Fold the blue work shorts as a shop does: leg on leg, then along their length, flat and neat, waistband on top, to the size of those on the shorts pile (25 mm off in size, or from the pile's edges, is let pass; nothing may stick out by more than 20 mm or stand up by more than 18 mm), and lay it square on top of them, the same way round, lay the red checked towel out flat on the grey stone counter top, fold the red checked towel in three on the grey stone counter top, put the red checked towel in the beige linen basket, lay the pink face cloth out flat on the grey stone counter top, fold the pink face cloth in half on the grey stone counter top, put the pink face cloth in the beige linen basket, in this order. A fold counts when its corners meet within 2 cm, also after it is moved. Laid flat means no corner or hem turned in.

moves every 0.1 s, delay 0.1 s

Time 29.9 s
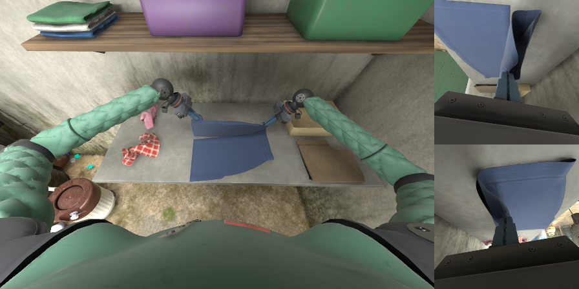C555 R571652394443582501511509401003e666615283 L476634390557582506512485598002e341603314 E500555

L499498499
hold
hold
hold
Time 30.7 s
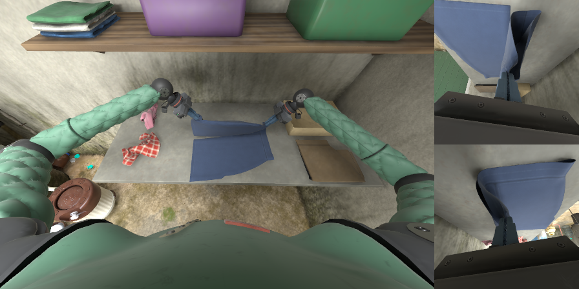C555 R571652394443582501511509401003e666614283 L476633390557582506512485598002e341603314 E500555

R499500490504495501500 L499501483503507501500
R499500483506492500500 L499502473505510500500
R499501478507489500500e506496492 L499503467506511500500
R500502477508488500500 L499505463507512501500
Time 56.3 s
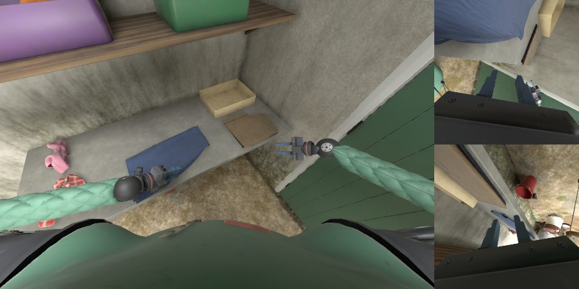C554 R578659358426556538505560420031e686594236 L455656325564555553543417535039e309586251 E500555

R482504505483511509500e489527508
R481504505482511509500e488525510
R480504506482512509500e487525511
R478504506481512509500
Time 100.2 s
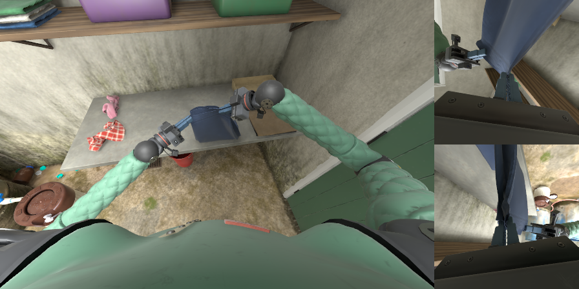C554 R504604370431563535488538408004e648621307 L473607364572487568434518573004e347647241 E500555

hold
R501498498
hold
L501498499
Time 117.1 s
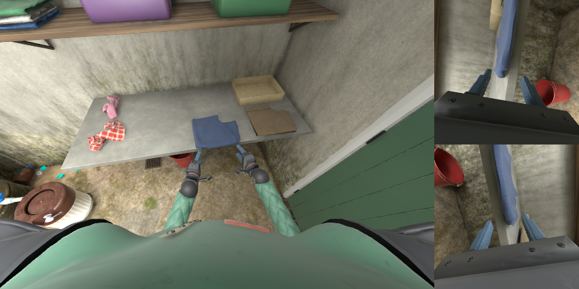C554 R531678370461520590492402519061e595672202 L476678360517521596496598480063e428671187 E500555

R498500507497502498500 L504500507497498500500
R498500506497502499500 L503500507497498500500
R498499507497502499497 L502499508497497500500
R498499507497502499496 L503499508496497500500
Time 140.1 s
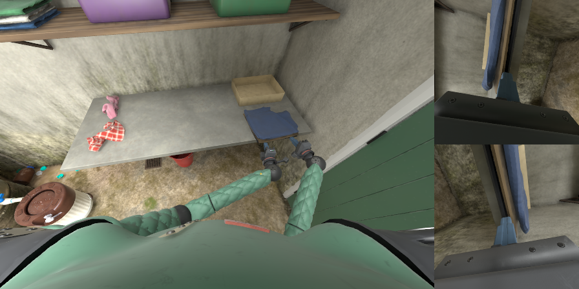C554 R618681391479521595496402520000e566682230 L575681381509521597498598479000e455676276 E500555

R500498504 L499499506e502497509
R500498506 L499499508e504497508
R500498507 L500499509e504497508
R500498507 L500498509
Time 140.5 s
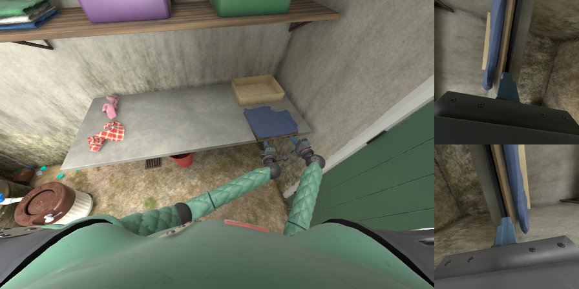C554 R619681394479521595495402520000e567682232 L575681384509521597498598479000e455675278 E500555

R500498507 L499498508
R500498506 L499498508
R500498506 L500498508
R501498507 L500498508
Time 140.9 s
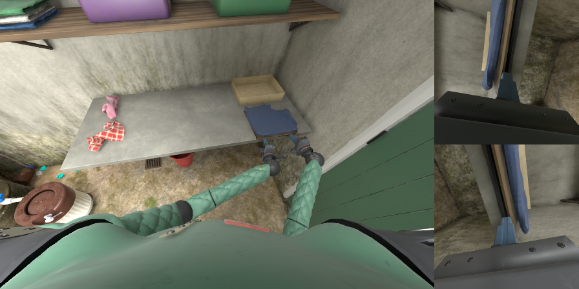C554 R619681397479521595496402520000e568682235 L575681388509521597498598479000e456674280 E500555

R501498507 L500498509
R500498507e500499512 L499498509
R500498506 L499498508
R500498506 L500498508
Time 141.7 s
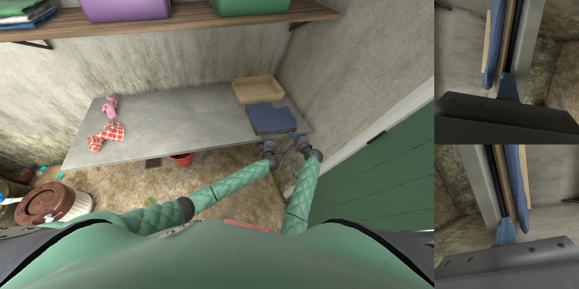C555 R620681402479521595496402520000e569681240 L576681394509521597498598479000e458672284 E500555

R503496482 L501496481
R504494477 L501494476
R503490478 L501489477
R502484481 L501484479e501502494
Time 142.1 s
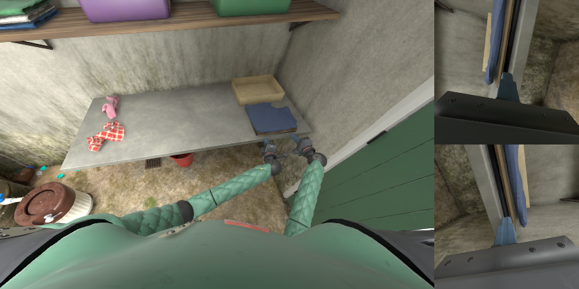C554 R621679394479521595496402521000e569682234 L577679386509521597498598479000e457674280 E500555

R502479485 L500480484e501500498
R502477489 L499478489e502500499
R501479493 L499480492
R499485495 L499485495
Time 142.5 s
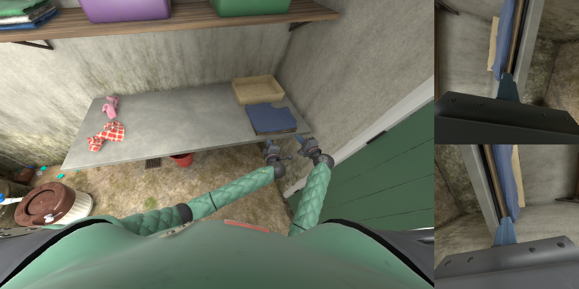C554 R622671388479521595495402521000e570681230 L577671380509521597498598479000e457675278 E500555

R499491497 L500491497
hold
L499498499
hold
hold
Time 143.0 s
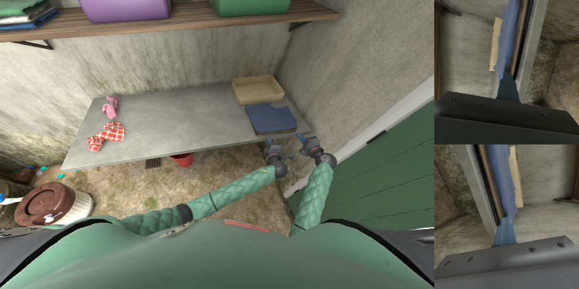C554 R622668388479521595495402520000e570681229 L577668379509521597498598479000e457675277 E500555

hold
L499499499
R499498500 L498499500
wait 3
R496495502497500499500 L496494505497501500500
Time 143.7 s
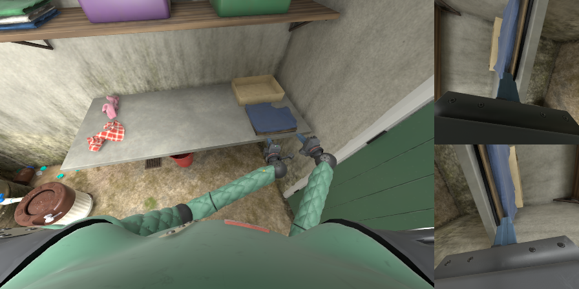C554 R622668388479521595496402520000e570681229 L576669380509521597498598479000e457675277 E500555

R492493506493499498500 L493488512493503501500
R488490510488496497500 L488484521489504502500e497494518
R486489512484494495500 L485482529486505502500e496492526
R485490513483495495500 L484483535485506502500e497489531
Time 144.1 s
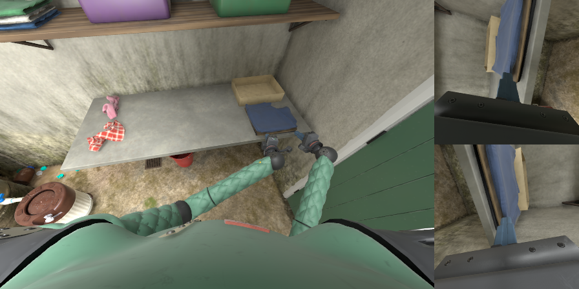C554 R619666392476534591491406533000e574681233 L573664387513533593494594467000e456674281 E500555

R484492513483498495500 L484486536485506502500e499487533
R484494512483500495500 L485488536485506502500e500485535
R484495512483500494500 L486490538485506502500e502483537
R483497512484496494500 L488495538487505503500e503482537
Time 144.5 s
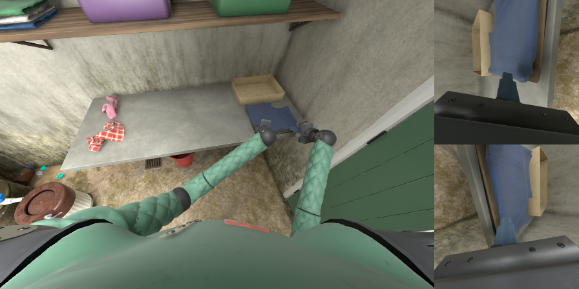C555 R612664397477558578484418556000e582680243 L567659403519554582487584448000e454669294 E500555

R483498512483494494500 L488497540488505503500e504479538
R484500512483495494500 L488499541489504503500e504478536
R484501511484498494500 L488500541490504503500e505477535
R486501508487500495500 L489501540491504503500e506477534
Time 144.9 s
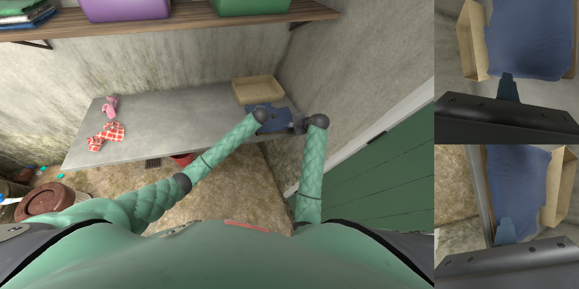C555 R606664403479577560473437573000e591676257 L563659421521569570479573435000e455661308 E500555

R489502506491500497500 L489502540491504502500e507475533
R494509502495500498500 L489503540492503502500e508474533
R498515500 L489504540492503503500e509472532
R499518498 L490506539493503503500e512471531
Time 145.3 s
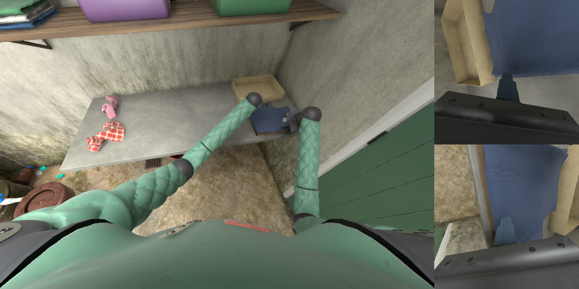C555 R602667405483585550471447580000e593674264 L559661437522577560474564428000e457651321 E500555

R499514499 L491505538493503502500e513470530
R499508499 L492505531494503501500e512473525
L493505522496502501500e510479518
R499496499 L496512511e508488509
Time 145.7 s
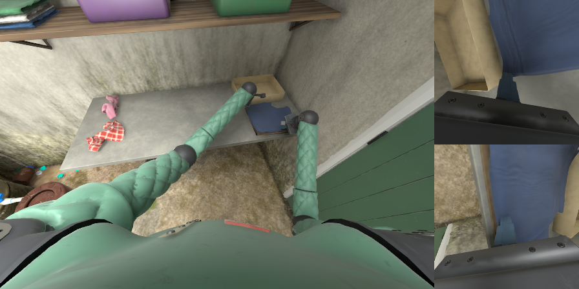C555 R602673405483585550471447580000e592675262 L556665454521584550467554422000e461640333 E500555

R499489499 L499519502
R500484499 L500520498
R500481502 L499515498
R501484516 L498508499
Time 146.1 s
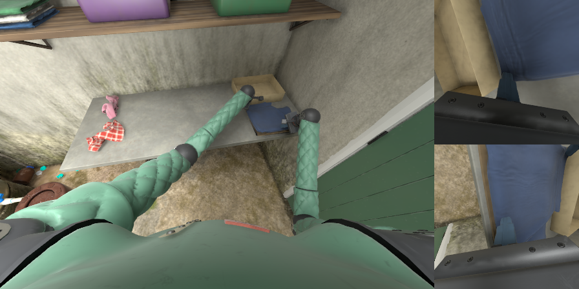C555 R602669405483585550471447580000e592674263 L555673456521585549467553422000e462639333 E500555

R503489531
R504494539 L499495499
R504497540 L499487499
R504497539 L499480499
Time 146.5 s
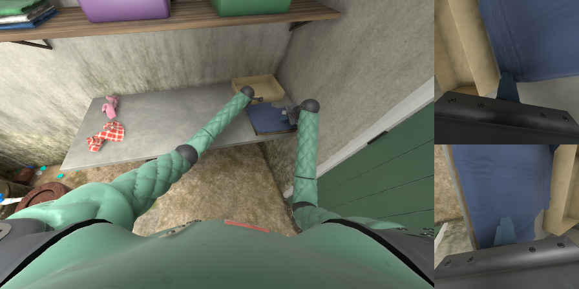C555 R604665419482585550471447580000e594671275 L555673456521585549467553422000e462640333 E500555

R504497538 L499477496
R504496538 L503481482e500500500
R504498535 L507488468e498509491
R502506522 L508494461e499514486
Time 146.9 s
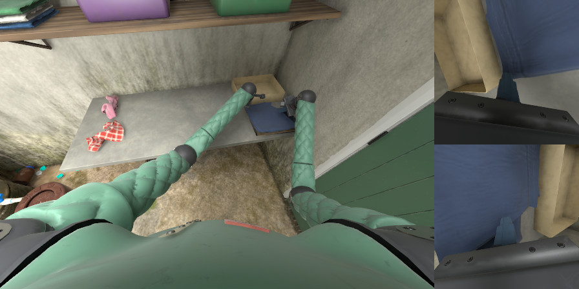C555 R606665433482585550471447580000e594665290 L556666453521585549467553422000e461640332 E500555

R500515506 L507500463
R499517499 L505510477
R499515498 L502520491
R499509499 L499521499
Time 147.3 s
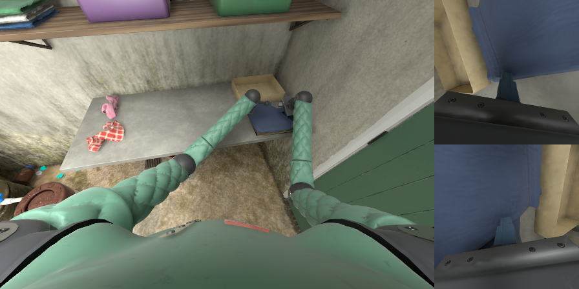C555 R607671439482585550471447580000e594663294 L559667439521584549467553422000e459647325 E500555

L498517500
R499494499 L499508500
R499487499
R499482499 L499494499
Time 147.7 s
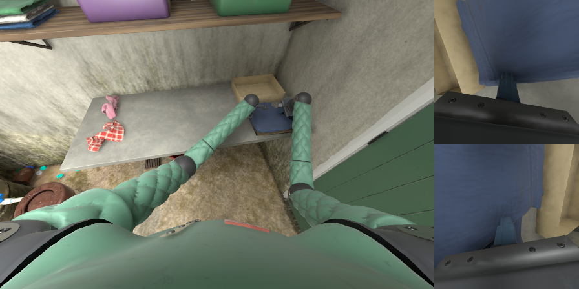C555 R607672439483585550471447580000e594664293 L559674439521585549467553422000e460649323 E500555

R498481501 L498487499e502493508
R493484512 L499480499e502491510
R487489523 L499477496
R484494528 L503482481
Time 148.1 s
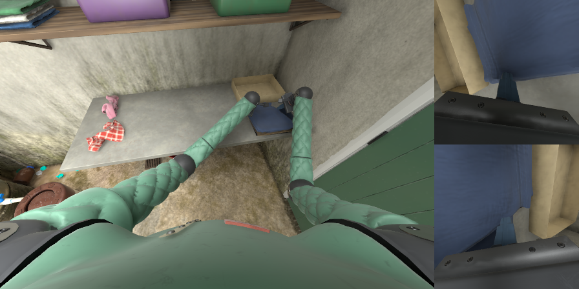C555 R606666443483585550471447580000e594662297 L559669439521585549467553422000e459648324 E500555

R485496526 L506489468
R491497516 L505493475
R497497504 L501496490
hold
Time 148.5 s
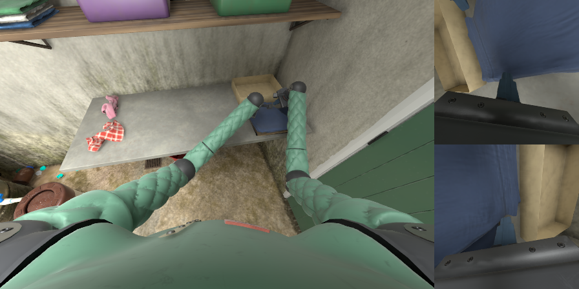C555 R601665452483585550471447580000e591657306 L561665430521585549467553422000e459651320 E500555

hold
hold
hold
R493498511 L503498481e500503496
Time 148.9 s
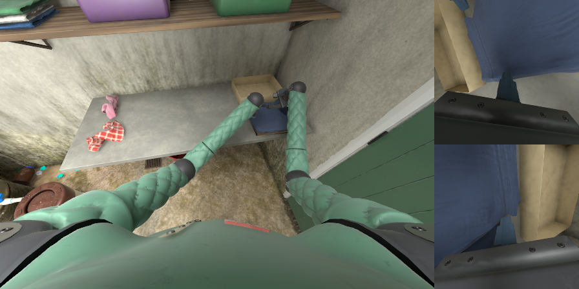C555 R601665452483585550471447580000e590657306 L561665430521585549467553422000e459651320 E500555

R488500522 L507500466e500509488
R490508516 L505510475e501509489
R495517505 L501520491e502505494
R499520499 L499521498
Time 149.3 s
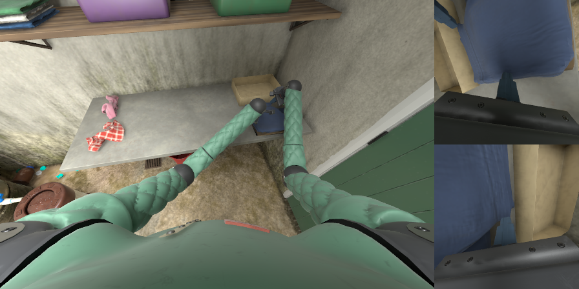C555 R598668459483585550471447580000e589654311 L563668421521585549467553422000e458655316 E500555

R500515499 L500516499
R500509499 L499509499
L499502499
R499493499 L498496499
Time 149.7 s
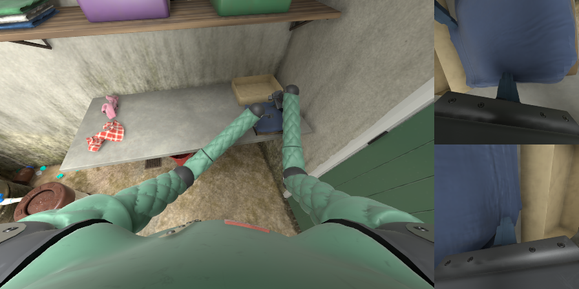C555 R598674459483585550471447580000e588656309 L563674421521585549467553422000e457656314 E500555

R499486499 L499488500
R499480499 L499481500
R502478498 L500477496e504492509
R516482494 L504481482e503498501
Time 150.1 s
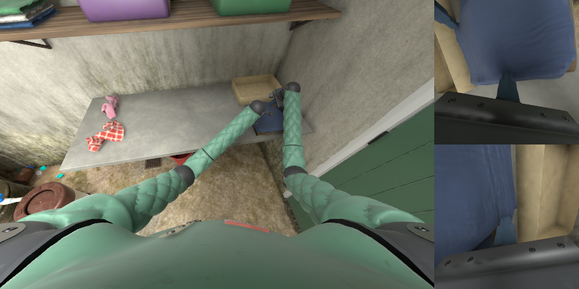C555 R598669459483585550471447580000e588655310 L563669420521585549467553422000e458656314 E500555

R531487490 L508488468e504505492
R538493488 L511495461e505509486
R540496488 L509498465e505508486
R538499489 L505510478e503506489
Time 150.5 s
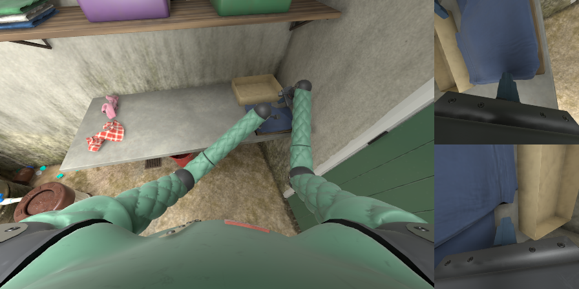C555 R612665455483585550471447580000e594654309 L566665408521584549467554422000e458658311 E500555

R535501490 L500520493e501504494
R520515494 L498522500e500502497
R507528498500500500500 L499516500
R499527499 L499509499
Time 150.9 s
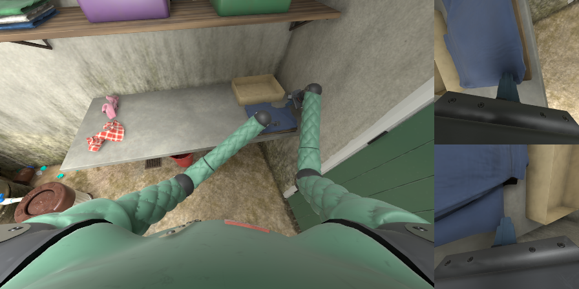C555 R623668452482585550471447580000e601654306 L567672404521585549467553422000e457661306 E500555

R499517499
R500509499 L499498499
L500491500
R500503499 L500484501
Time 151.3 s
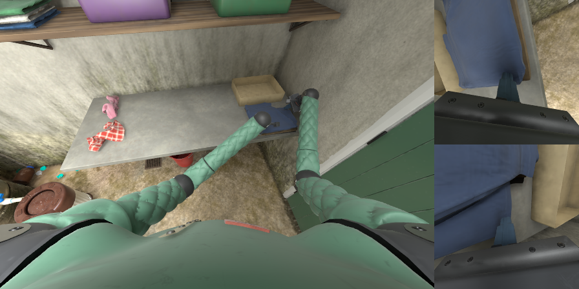C555 R624675453482584551471446579000e601655306 L567673405521584550467554422000e458662306 E500555

R500495499 L500479499500500500500
R499482499 L500483493503499499500e499499502
R499470497 L501489485507497498500
R498471488502500500500 L501492476512496496500
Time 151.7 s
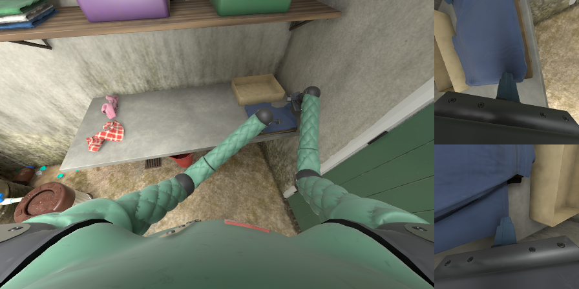C555 R624670452482585550471447580000e600654305 L567666402521583552468556423000e457661306 E500555

R497482479505500502500 L503491471515495495500
R496488468508500503500 L503494470517494495500e492514475
R496489461510500504500 L503496474517494495500e492511478
R497491457511500504500 L503498478516494495500
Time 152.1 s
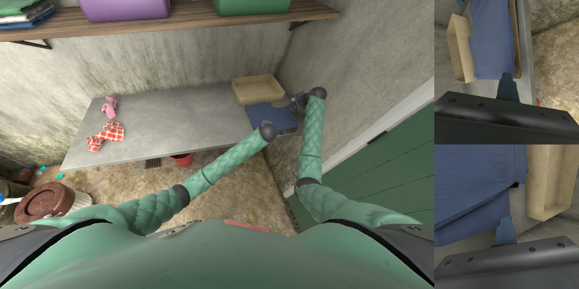C555 R623664444480581556473441576000e600659298 L569664393522570568477571434000e453668296 E500555

R498493457512500504500 L503497480516494495500
R498495457512500505500 L503499481516494496500
R498497456512499505500 L503501481517494497500e499507482
R499499455514499505500 L504504482517494497500e500506484
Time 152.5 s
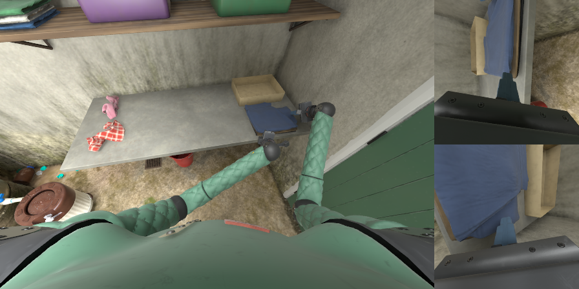C555 R622661424475567570478425563000e596670277 L570663383519547586489588454000e451673285 E500555

R499502456515500506500 L505506484516494497500e503505486
R499504457516504506500 L504506490513495498500
R500506458516506506500 L503505495510496498500
R500509459516504505500 L501503498
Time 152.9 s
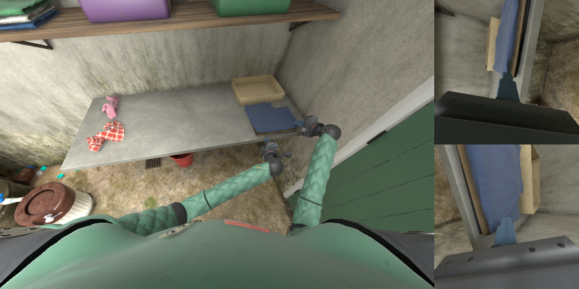C554 R622662405473547584486412544000e586678255 L572666378513527595496596473000e450675279 E500555

R500510460516502505500 L499501499502500500500
R501509467513504504500
R501507476509506502500
R500503487504504501500
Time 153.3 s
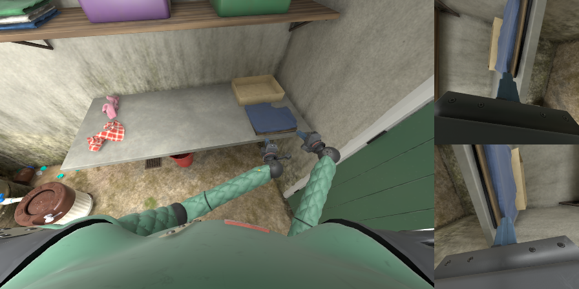C554 R622666391475528593493404527000e572681235 L573667378512524596497597477000e451675278 E500555

hold
hold
hold
R499497499501499496500 L497497498499500500500
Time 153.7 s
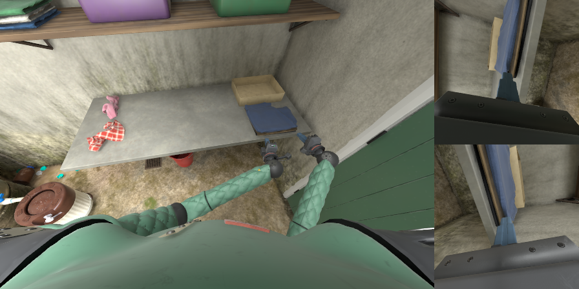C554 R623667388478525595495403524000e569681232 L573667379512524596497597476000e451675278 E500555

R498495498502498492500 L495495497498500500500
R499493498502497487500 L492494497497500500500
R499491498503495483500e516498498 L489493497496500500510
R500491498503495482500e518497497 L488492498496501500506
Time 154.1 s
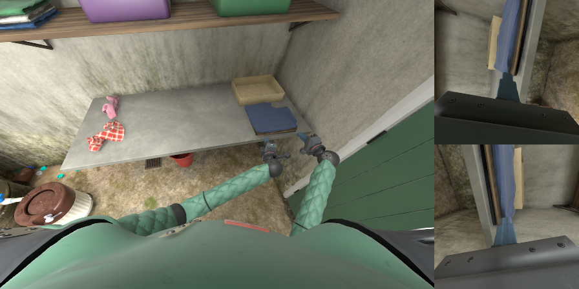C554 R623665388479526594479405521000e572681230 L570666378512527595496596473000e450676278 E500555

R500491498502495482500e520497496 L488493499496501501507
R500491498503495482500e522496495 L487493499496500501500
R500492499503495482500e522496495 L487493498496500500500
R500492499503495482500e522496496 L487493498496500500500
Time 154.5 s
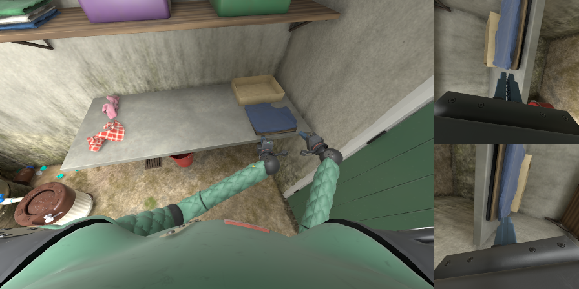C554 R623663387479528594453413515000e579680227 L565663378513533593495594467004e447676277 E500555

R500492499503495482500e522496497 L486493498495501501504
R500492499503495482500e521495496 L486493499495501501500
R501493499502495482500e522494496 L486493499496500500503
R500494499502495482500e521494496 L485494499496500500500
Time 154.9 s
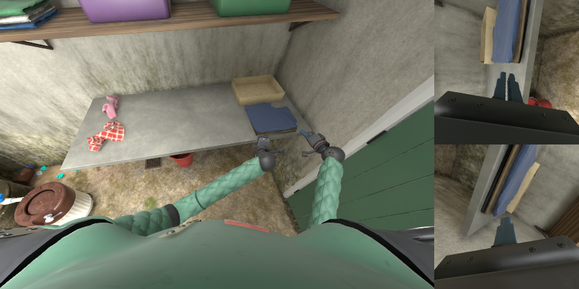C554 R623660387480530593430429508000e588678224 L560661378513540591494592460008e443676277 E500555

R500494499503495482500e521494496 L484494499496500501500
R501494499503495482500e522493496 L484493499496501501500
R500495499503495482500e522493497 L485493499496501500500
R500496499503495482500e521493497 L484494499496500500500
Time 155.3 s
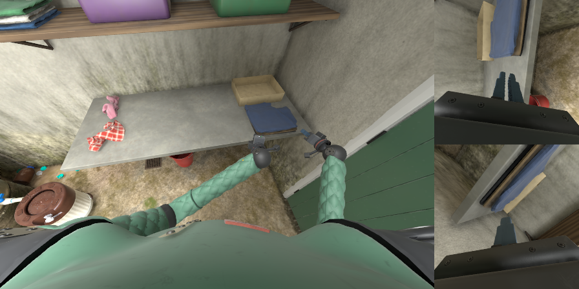C554 R624658387481533593413451500000e597675221 L553659377514546588493589455008e440676277 E500555

R501496499502495482500 L484494499496500501504
R501496499502494483500 L483494499495499502500e496498505
R500497500503493483500 L483494499495498503506e498498507
R501497501503493483500 L482494500495498504500
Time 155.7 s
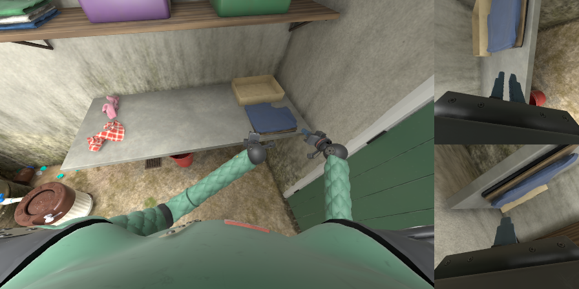C554 R625657387483534592404473492000e607672218 L547657378513551585491586449012e436676278 E500555

R501497501503493483500 L481494501495498504500
R501497502503493483500 L481494501496498504500
R500497503502493483500 L480494500495498504503e497497507
R500497503502493483500 L479494501495498504500e497497509
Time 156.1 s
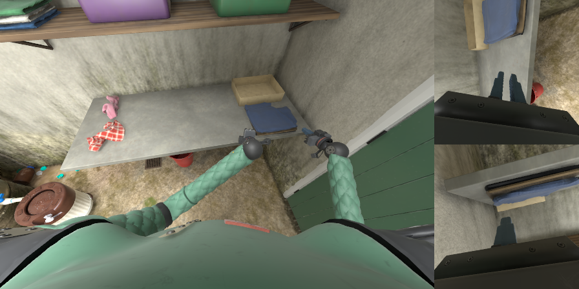C554 R625657389482536592402503480000e618666216 L538655378506559581487581442017e435676279 E500555

R501497504503493482500 L479494502495498504500e497497508
R501497504503493483500 L479495502495498504500e498498507
R501497504502494484500 L480495501496498504500e498497507
R500499502502496490500 L487496500
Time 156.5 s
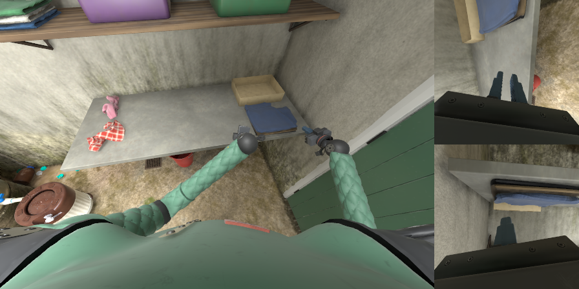C554 R626656391482537591409528470000e629660217 L530653379500565576484575436017e432675282 E500555

L495497499499499501503
hold
hold
R499498499
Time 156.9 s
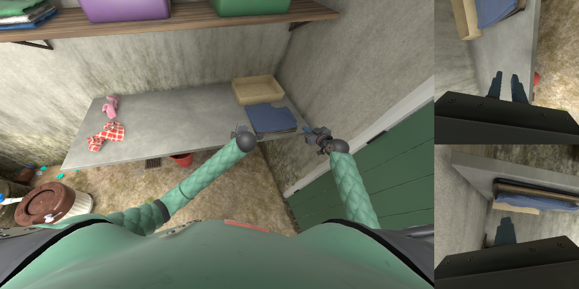C554 R626657391482537591412534468000e633657217 L527652380498566575484574435020e432675282 E500555

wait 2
R500498502501497493500 L490497500498500501500
R500497505502494485500e519488509 L482495502496499503503
R501497506502493482500 L478495503495498504500
R501498506503493482500 L478496502495498504500e496497509
